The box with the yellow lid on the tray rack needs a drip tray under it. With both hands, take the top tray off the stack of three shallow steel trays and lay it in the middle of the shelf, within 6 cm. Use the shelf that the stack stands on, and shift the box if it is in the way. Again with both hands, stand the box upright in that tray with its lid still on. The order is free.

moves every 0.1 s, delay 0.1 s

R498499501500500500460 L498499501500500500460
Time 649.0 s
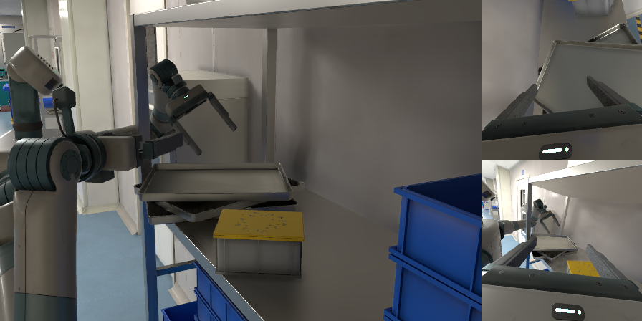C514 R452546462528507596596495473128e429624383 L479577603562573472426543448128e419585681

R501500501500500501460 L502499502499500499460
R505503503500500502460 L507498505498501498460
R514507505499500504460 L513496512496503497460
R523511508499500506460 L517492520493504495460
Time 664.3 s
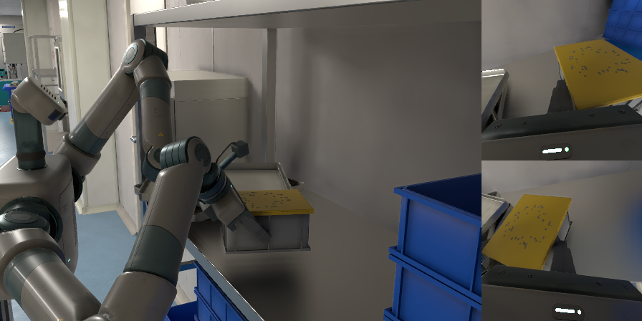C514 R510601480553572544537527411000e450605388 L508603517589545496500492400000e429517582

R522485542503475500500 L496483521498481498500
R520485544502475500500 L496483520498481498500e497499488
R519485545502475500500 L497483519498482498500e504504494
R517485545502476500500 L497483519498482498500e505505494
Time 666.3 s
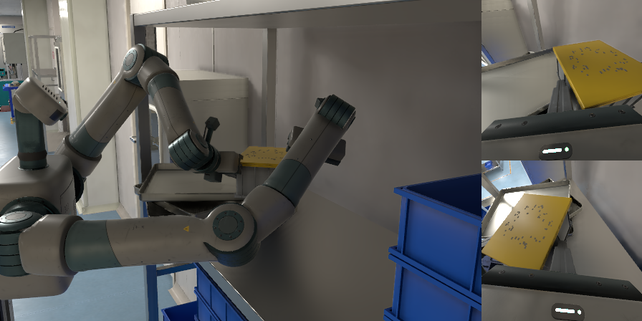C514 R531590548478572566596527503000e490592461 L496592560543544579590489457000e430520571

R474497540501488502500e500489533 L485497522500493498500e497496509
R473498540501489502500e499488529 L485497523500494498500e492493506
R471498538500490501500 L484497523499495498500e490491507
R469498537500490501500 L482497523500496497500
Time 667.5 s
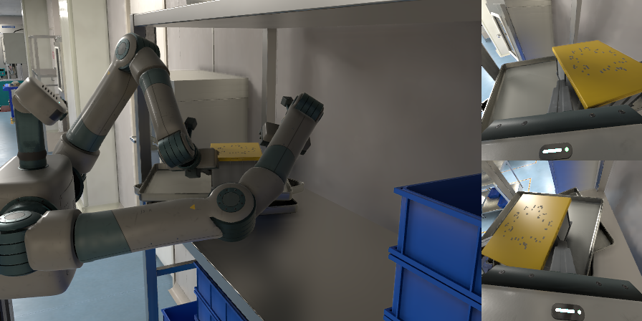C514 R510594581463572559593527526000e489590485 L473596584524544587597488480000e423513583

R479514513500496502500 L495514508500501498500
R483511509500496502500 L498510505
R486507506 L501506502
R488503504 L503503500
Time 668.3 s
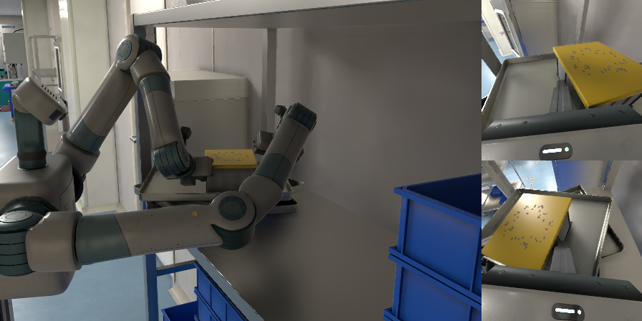C514 R506600585461572558592527528000e490595487 L469601587523543588597487481000e424514583

R493502503 L499502500
R498501504 L494502499498502500500
R504501506500499500500 L487501496497501501500
R510499513500502498500 L477497490495499502500
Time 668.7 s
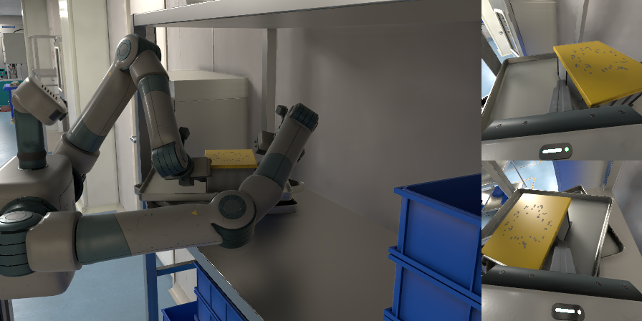C514 R507600586460571557591528530000e489594488 L468602587524543587597487480000e424514583

R516495518500504496500 L469493483493497503500
R517493523501506494500 L463491476491496504500e484489501
R518493527501508492500 L460490472490495504500
R519493529501509491500 L458491470489494505500
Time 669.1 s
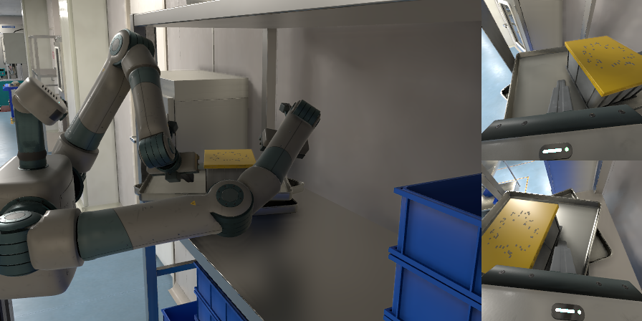C514 R513599593466573560594523525000e488591494 L458600580519552583598489485000e419511583

R520494531501509491532 L456492470488493506532
R522495532501509491500 L455494472487493506500e486492506
R522497532501510490500 L455495474487493506500e485492506
R521497532501510490500 L454497475488493506500
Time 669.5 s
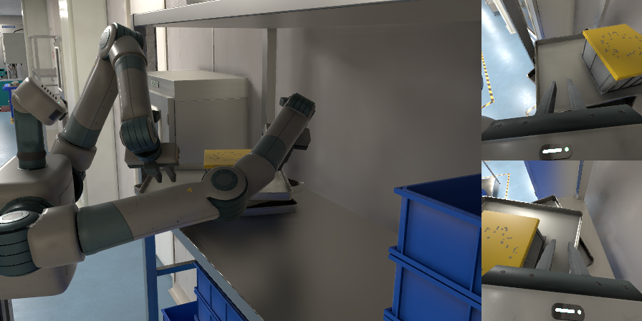C514 R521597604481575563598512515032e485585502 L442597569509564576600493494032e413507584

R519497529501509491500 L456498476488493506500e498498512
R515498523501507493500 L464499481491494505500e509504515
R511498516501505495500 L475500487493496504500e511505514
R506500508500503497500 L487500494e508504508
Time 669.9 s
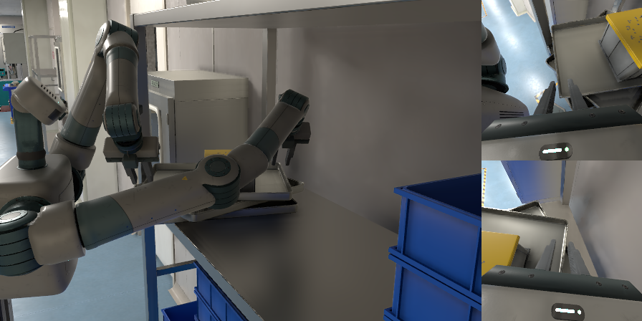C514 R528597614495576565600502505032e482581510 L428597562500574567600499501032e409505587

R502499502500502498500
L497499498
hold
hold
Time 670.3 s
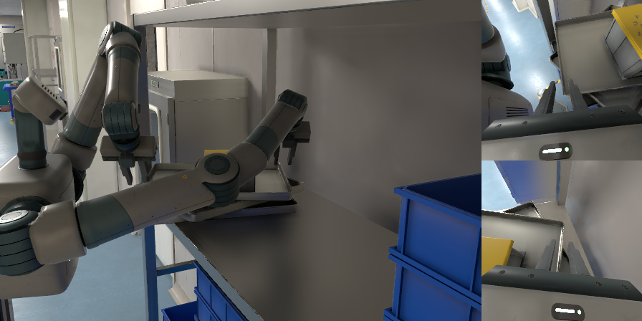C514 R529597616498576565600500503032e481580511 L426597561498576565600501502032e411505589

hold
hold
R499500499 L499500500
R498500498 L499501499
hold
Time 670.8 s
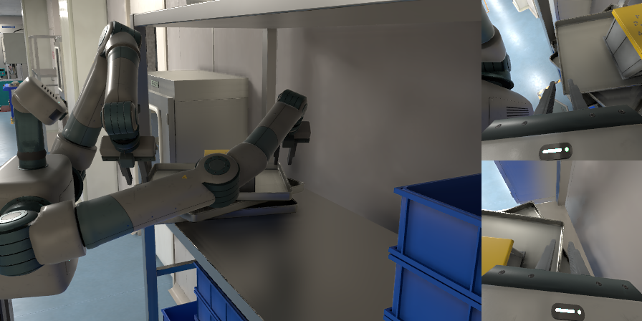C514 R529597615498576565600500503032e481580511 L426597561498576565600501502032e411505589

hold
L499499499
hold
hold
R498502501 L499502501
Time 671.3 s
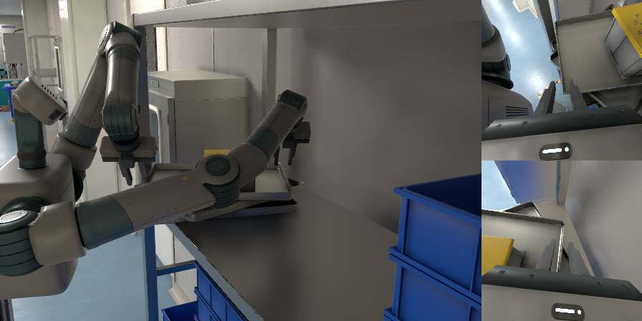C514 R529597615498576565600500502032e481580511 L426597560498576565600501502032e411505589

R498505502 L499505502
R498510504 L499510504
R497513506 L499513506500500499500
R497516507 L499516507
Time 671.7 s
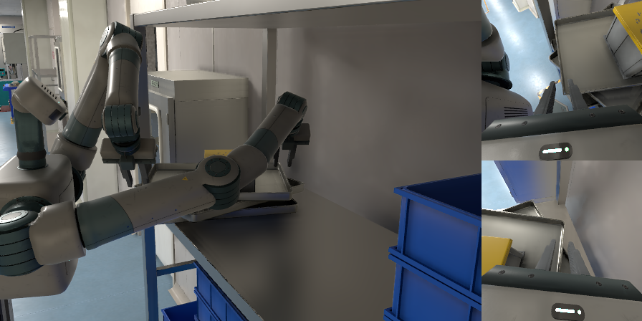C514 R529599616498576565600500503032e481582511 L426599561498576565600501502032e412506589

R497516507501499500500 L498516508
R497513506 L498513506
R497509504 L498509504
L499505501
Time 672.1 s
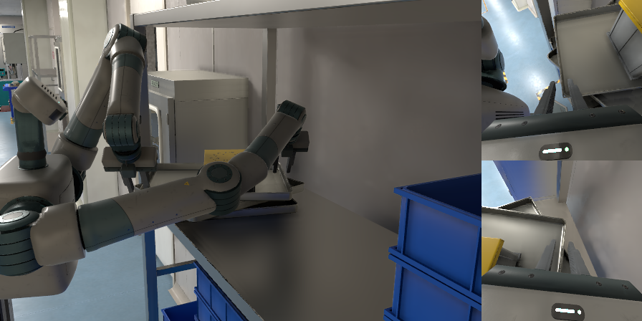C514 R529605619498576566600500503032e482586512 L426605564498575566600500502032e414507589

hold
hold
R499499499500500500468 L499499499500499500468
hold
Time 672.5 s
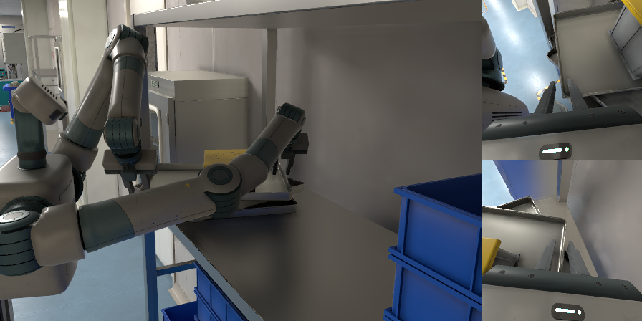C514 R528606619498575566600500503032e482586512 L426606565498576566600500502032e415508589

L499499500
R497499499
hold
R497497499 L500496500
R498494499 L500493500e497498502
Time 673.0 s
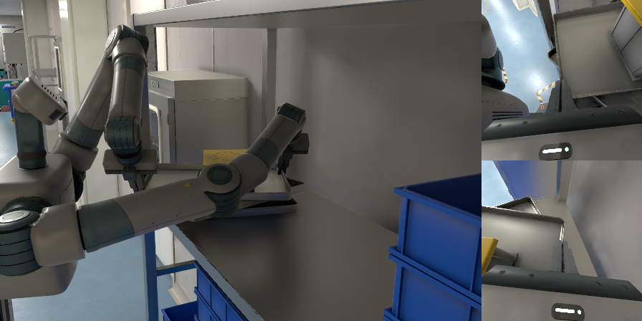C514 R529606619498575566600500503003e482586512 L426606564498576565600500503003e415508589

R499488499 L501488500
R499483499 L501484500
R497481499 L500485500
R497485498 L500488499
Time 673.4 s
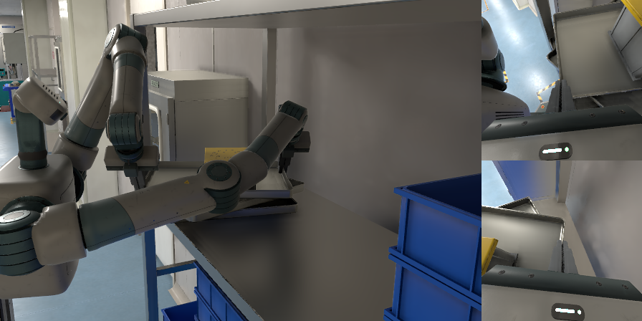C514 R530604620498576565600500503003e481584514 L427603565497576565600501503003e413507591

R497489498 L500492499
L500495499
hold
hold
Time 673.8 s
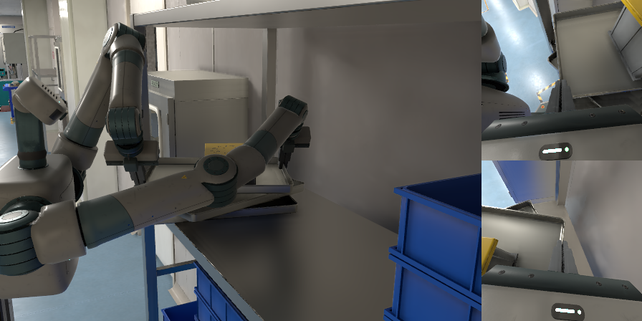C514 R530601620498576565600500503003e480581515 L427601565497576565600500503003e412506592

hold
R499495493501501500500 L500498497501502499500
R503495485501503500500 L501498495501503499500
R509495473500505500500 L504498490501505499500
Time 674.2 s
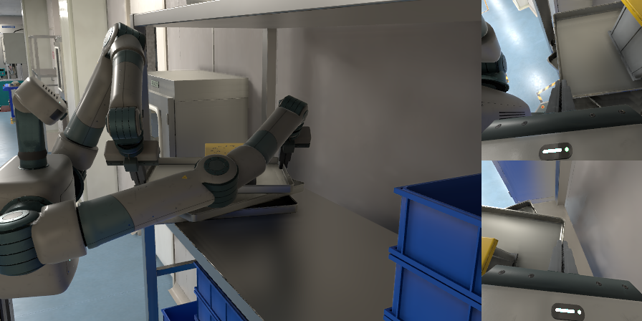C514 R530601619498576565600500503003e480582514 L427601565498576565600500503003e412506592

R515495462500507500500 L507497485501507499500
R521496450501508500500 L509497482501509499500
R524496443501510501500 L511498480501510500500e506504486
R525496440501511500500 L513498480501511500500
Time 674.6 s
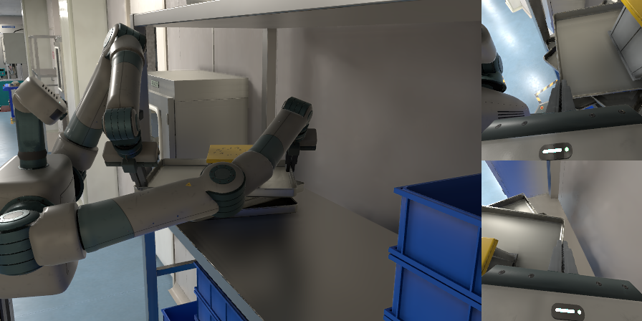C514 R536601608503576565600500496003e485584503 L429601561503576565600500496003e414507589

R525495440501510500500e510511454 L514498480501511499500
R524495440500511500500 L515497482500511499500
R524496441500511500500 L515498483500511499500
R523496441500511500500 L516498484500511499500
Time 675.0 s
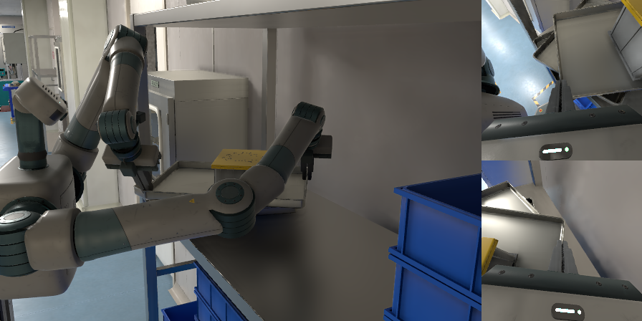C514 R546601586512576564598500482003e489588484 L435601554511576564598500482003e415508584

R523496442501510500500 L517498484500511499500
R523495441501511500500 L519497483501511499500
R522495441501510500500 L519497483500511499500
R521495441500511500500 L520498484500511499500e509506492
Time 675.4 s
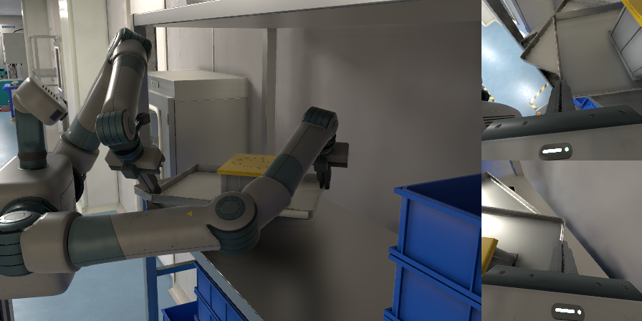C514 R556601565520576562595500469003e490590468 L441601548520576562595500469003e419510581

R520496442500511500500 L521498484500511499500
R520496443500511500500 L521498485500511499500
R519496443501510500500 L522497485500511499500
R519495443501511500500 L523497485500511499500
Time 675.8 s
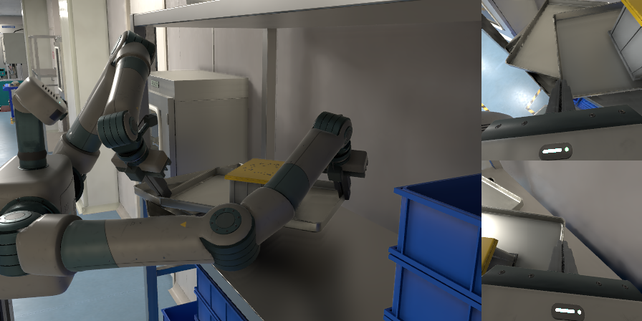C514 R565601543529576559590500457003e489590455 L449601542528576559590500457003e422512578

R518495443501511500500 L524497485500511499500
R517495443500511500500 L525498485500511499500
R517495443500511500500 L525498485500511499500e510508496
R516495444500511500500 L526498485500511499500
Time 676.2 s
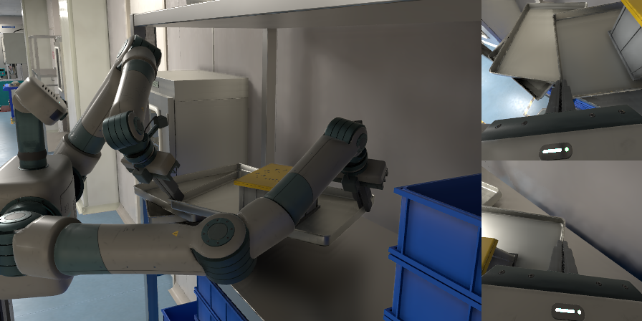C514 R573602522536576554583500445003e487591443 L458601536536576555583501445003e426515577

R515494444501511500500 L527497485500511499500
R514494445501511500500 L527497485500511499500
R514494445501511500500 L528497485500511499500
R514495445500511500500 L529498485500511499500
